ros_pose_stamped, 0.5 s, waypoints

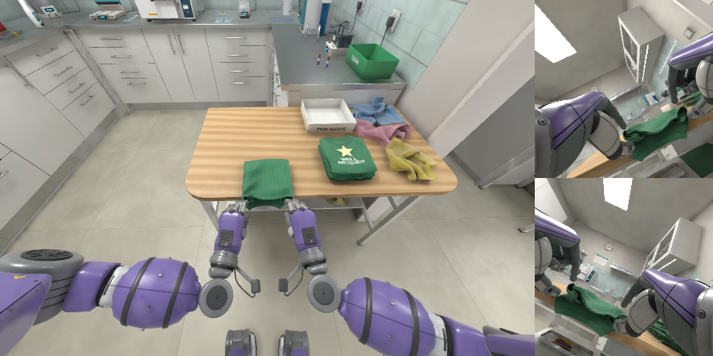R 417 -60 839, 81 23 -54, 55 2 83, 14, tips 15 26 125, 15 67 125, 7 44 74, -10 40 66. L 412 63 839, 82 -18 -55, -56 -1 -83, 14, tips 15 -26 124, 15 -67 125, 6 -43 74, -10 -40 66. Base. Head 0 52. Camera 160 0 1312, 62 0 -78, 0 -100 0
right_pose: {position: {x: 0.4166, y: -0.0602, z: 0.8390}, orientation: {x: 0.574, y: 0.665, z: 0.400, w: 0.262}}
right_gripper: {position: 0.0141}
right_thumb: {thumb_x: 0.0147, thumb_y: 0.0262, thumb_z: 0.1246}
right_index: {index_x: 0.0152, index_y: 0.0669, index_z: 0.1254}
right_middle: {middle_x: 0.0066, middle_y: 0.0438, middle_z: 0.0739}
right_ring: {ring_x: -0.0099, ring_y: 0.0401, ring_z: 0.0660}
left_pose: {position: {x: 0.4122, y: 0.0626, z: 0.8393}, orientation: {x: -0.596, y: 0.647, z: -0.390, w: 0.272}}
left_gripper: {position: 0.0139}
left_thumb: {thumb_x: 0.0152, thumb_y: -0.0263, thumb_z: 0.1241}
left_index: {index_x: 0.0154, index_y: -0.0672, index_z: 0.1255}
left_middle: {middle_x: 0.0065, middle_y: -0.0432, middle_z: 0.0742}
left_ring: {ring_x: -0.0099, ring_y: -0.0403, ring_z: 0.0659}
base: {forward: 0.0000, left: 0.0000, turn_left: 0.000}
head: {pan: -0.002, tilt: 0.902}

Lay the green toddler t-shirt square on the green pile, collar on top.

right_pose: {position: {x: 0.4187, y: -0.0629, z: 0.8278}, orientation: {x: 0.553, y: 0.651, z: 0.429, w: 0.296}}
right_gripper: {position: 0.0253}
right_thumb: {thumb_x: 0.0152, thumb_y: 0.0191, thumb_z: 0.1246}
right_index: {index_x: 0.0153, index_y: 0.0742, index_z: 0.1255}
right_middle: {middle_x: 0.0065, middle_y: 0.0438, middle_z: 0.0733}
right_ring: {ring_x: -0.0099, ring_y: 0.0399, ring_z: 0.0658}
left_pose: {position: {x: 0.4131, y: 0.0613, z: 0.8276}, orientation: {x: -0.573, y: 0.631, z: -0.423, w: 0.308}}
left_gripper: {position: 0.0251}
left_thumb: {thumb_x: 0.0151, thumb_y: -0.0198, thumb_z: 0.1241}
left_index: {index_x: 0.0155, index_y: -0.0738, index_z: 0.1255}
left_middle: {middle_x: 0.0064, middle_y: -0.0431, middle_z: 0.0741}
left_ring: {ring_x: -0.0099, ring_y: -0.0403, ring_z: 0.0651}
